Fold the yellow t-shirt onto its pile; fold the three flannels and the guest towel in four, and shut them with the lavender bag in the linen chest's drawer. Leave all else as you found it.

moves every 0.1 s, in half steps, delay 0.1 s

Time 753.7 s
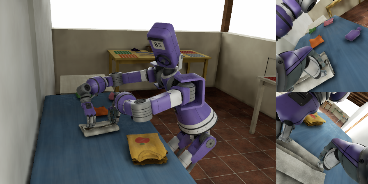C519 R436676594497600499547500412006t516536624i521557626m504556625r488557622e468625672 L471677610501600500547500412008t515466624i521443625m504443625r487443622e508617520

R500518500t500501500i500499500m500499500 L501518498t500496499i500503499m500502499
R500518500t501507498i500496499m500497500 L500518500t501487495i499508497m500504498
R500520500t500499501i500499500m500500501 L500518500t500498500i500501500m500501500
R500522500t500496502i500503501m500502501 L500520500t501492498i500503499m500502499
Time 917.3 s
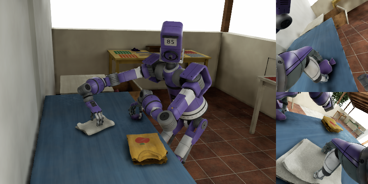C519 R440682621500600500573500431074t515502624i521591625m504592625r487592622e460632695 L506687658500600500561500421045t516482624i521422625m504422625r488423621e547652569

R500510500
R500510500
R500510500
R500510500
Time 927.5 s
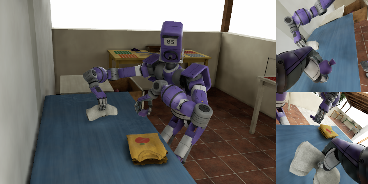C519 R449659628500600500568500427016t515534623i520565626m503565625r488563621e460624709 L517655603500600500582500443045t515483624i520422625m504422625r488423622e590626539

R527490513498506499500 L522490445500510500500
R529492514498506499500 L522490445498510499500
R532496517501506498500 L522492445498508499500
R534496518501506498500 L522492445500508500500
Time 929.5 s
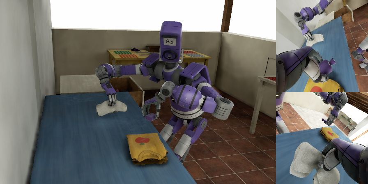C519 R462656641500600500560500420016t514534624i520565625m504565625r488563621e464623729 L526651584500600499572500431045t516483624i520422625m504422624r488423622e609619544

B488479490
B486477488
B485475487
B484473486
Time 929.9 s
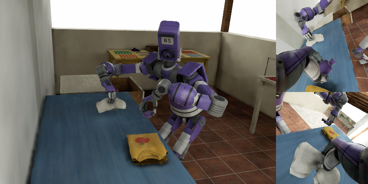C519 R460656655500600500557500418016t514534624i520565625m504565625r488563621e465623744 L522651596500600499570500429045t516483624i520422625m504422624r488423622e604619554

B482470485
Lt499487498i501506499m500504499r499502500 B481468484
B480466483
B479465482
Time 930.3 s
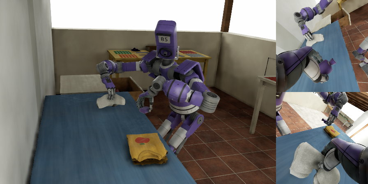C519 R458656675500600500554500416016t513534624i520565625m504565625r488563621e467623764 L518651613500600499567500425045t515483624i521422625m504422624r488423622e597619569

B478464481
B477463481
B476461480
B476460480
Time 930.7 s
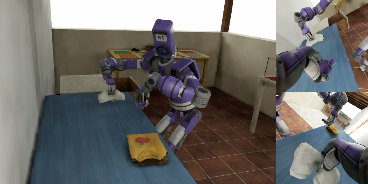C519 R458656700500600500549500413016t513534624i520565625m504565625r488563621e472623789 L513651635500600499562500422045t515483624i521422625m504422624r487423622e590619586

Ri500481494 B476459479
B476460479
Rm501489496 Li500506500r501503499 B476461480
Rt506530487 B475460480
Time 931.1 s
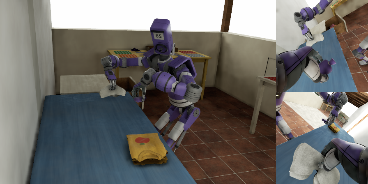C519 R458656727500600499544499410016t512534624i520564626m504565625r488564621e478623815 L510651659500600499558500418045t515483624i521422625m504422624r487423622e584619605

B476460480
B477461480
Ri500481493 B477462480
B478464481
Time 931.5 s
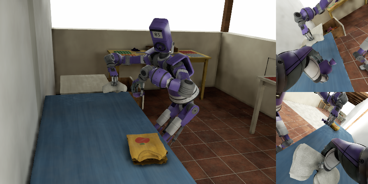C519 R460656754500600499538499408015t512534624i520563626m504565626r488564621e485623840 L508651683500600499553500415046t515483624i521422626m504422624r488423621e578619625

B479465482
B479465482
B481468484
B482470485
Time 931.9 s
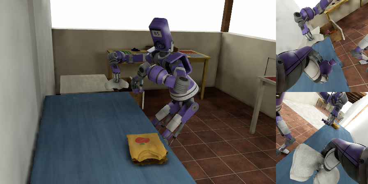C519 R463656775500600500534499406015t511534624i520563626m504565626r488564621e491623857 L507651701500600499548500413046t515483624i521422626m504422624r488423621e576619638

Rm500489496 B483472486
B485475487
B486477488
B488479489
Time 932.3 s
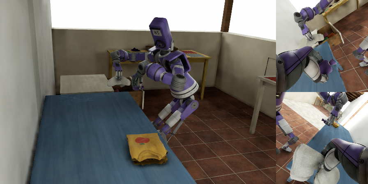C519 R467656795500600499529499404015t511533624i520563626m504565626r488564621e499623877 L508651720500600499544500410046t515483624i521422626m504422624r488423621e573619654

B489482491
B491485492
B493488494
B495491496
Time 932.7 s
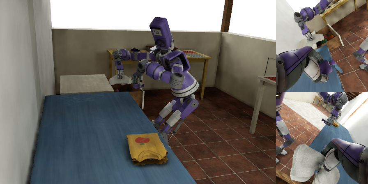C519 R470656806500600499527499404015t511533624i520563626m504565626r488564621e503623885 L508651729500600499542500409046t515483624i521422626m504422624r488423621e572619661

B497495497
Lt501487498r500502500 B499497498
B500498500
B500496501
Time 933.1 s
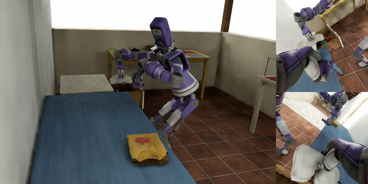C519 R471656810500600499526499403015t510533624i520563626m504565626r488564621e505623889 L508651733500600499541500409046t515483624i521422626m504422624r488423621e571619664

B500492500
B500487500
B500483500
B500480500
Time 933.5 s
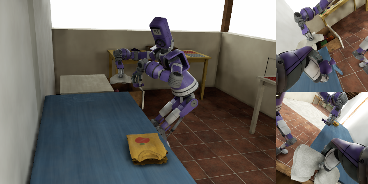C519 R469656813500600500526500403015t510533624i520563626m504565626r488564621e503623894 L507651736500600500541500409046t516483624i521422626m504422624r488423622e570619669

B500477500
B500474500
B500471500
B500468500
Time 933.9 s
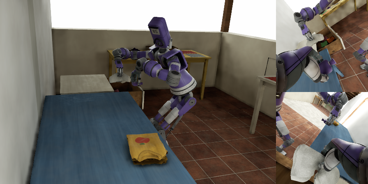C519 R467656823500600500526500403015t510533624i520563626m504565626r488564621e500623904 L505651746500600500541500409046t516483624i521422626m504422624r488423622e567619679

B500466500
B499465500
B499463500
B500462500
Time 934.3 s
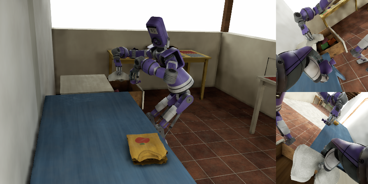C519 R463656837500600500526500403015t510533624i520563626m504565626r488564621e497623919 L501651761500600500541500409046t516483624i521422626m504422624r488423622e564619694

B500461500
B500460500
B500460500
B500461499
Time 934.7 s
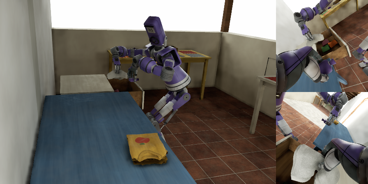C519 R460656851500600500526500403015t510533624i520563626m504565626r488564621e494623931 L498651775500600500541500409046t516483624i521422626m504422624r488423622e561619706

B500461500
B500463500
B500464500
B500467500
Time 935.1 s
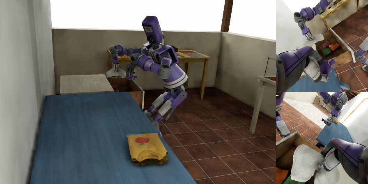C519 R455656870500600499526499403015t510533624i520563626m504565626r488564621e489623951 L493651793500600499541500409046t516483624i521422626m504422624r488423622e556619726

B500468500
B500471500
B500474500
B500477500
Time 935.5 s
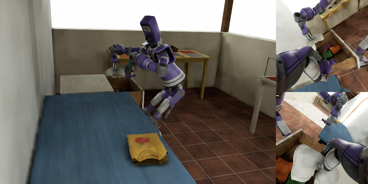C519 R452656881500600500526500403015t510533624i520563626m504565626r488564621e486623960 L490651804500600499541500409046t516483624i521422626m504422624r488423622e553619736

B500480500
B500484500
Lt499487498i499506499m500504500 B500488500
B500491500
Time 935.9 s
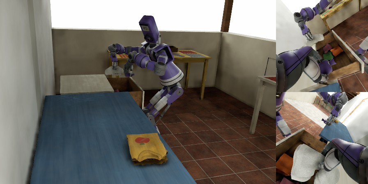C519 R450656890500600499526499403015t510533624i520563626m504565626r488564621e484623970 L488651813500600499541500409046t516483624i521422626m504422624r488423622e551619745

hold
hold
hold
hold
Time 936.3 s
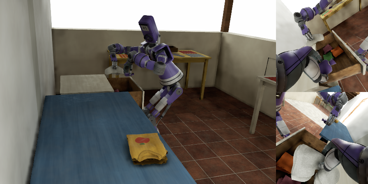C519 R450656892500600499526499403015t510533624i520563626m504565626r488564621e484623971 L488651815500600499541500409046t515483624i521422625m504422625r488423622e551619746

hold
hold
hold
hold
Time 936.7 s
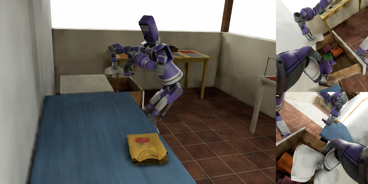C519 R450656892500600500526500403015t510533624i520563626m504565626r488564621e484623971 L488651815500600499541500409046t515483624i521422625m504422625r488423622e551619746

hold
hold
hold
hold
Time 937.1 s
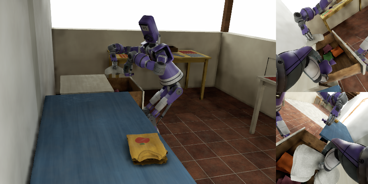C519 R450656891500600500526500403015t510533624i520563626m504565626r488564621e484623971 L488651815500600500541500409046t515483624i521422625m504422625r488423622e551619746

hold
hold
hold
hold
